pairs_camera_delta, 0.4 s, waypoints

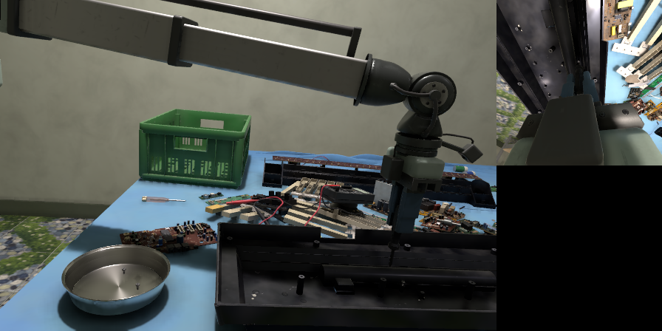R 262 98 623, -8 96 26, -12 -27 96, 18. Camera 342, 8 -96 -26

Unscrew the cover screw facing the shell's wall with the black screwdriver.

position x=-1 y=+7 z=+2 rotation rx=+1.5 ry=-18.7 rz=-5.1 grip=-8
